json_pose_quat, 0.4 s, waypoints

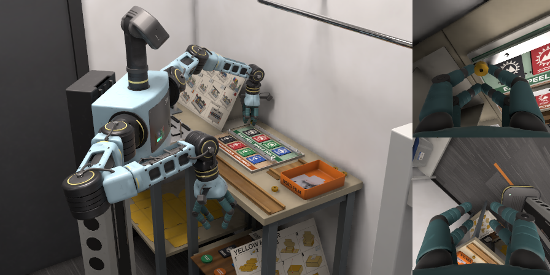R 365 -297 191, 17 0 -98, -98 0 -17, 30, tips 19 -23 131, 19 23 131, -19 23 131, -19 -23 131. L 281 699 31, -8 -3 -100, 33 -94 0, 17, tips 18 17 131, 19 -17 131, -19 -5 127, -19 6 127. Base. Camera 636 -1456 1018, -22 87 -44, 97 24 -2
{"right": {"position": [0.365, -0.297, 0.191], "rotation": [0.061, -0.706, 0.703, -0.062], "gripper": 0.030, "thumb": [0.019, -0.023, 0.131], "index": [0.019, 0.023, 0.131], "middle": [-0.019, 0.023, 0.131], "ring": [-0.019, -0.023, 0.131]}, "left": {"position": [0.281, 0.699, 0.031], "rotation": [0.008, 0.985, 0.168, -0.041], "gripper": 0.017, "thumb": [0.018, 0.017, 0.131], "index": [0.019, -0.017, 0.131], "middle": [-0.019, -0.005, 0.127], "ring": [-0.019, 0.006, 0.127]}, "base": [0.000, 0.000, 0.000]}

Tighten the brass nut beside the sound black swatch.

{"right": {"position": [0.364, -0.298, 0.191], "rotation": [0.062, -0.706, 0.703, -0.061], "index": [0.019, 0.024, 0.131]}, "left": {"position": [0.282, 0.715, 0.032], "rotation": [-0.012, 0.953, -0.300, -0.042], "gripper": 0.003, "thumb": [0.019, 0.000, 0.125], "index": [0.019, 0.007, 0.120], "middle": [-0.019, 0.007, 0.120], "ring": [-0.019, -0.005, 0.120]}}
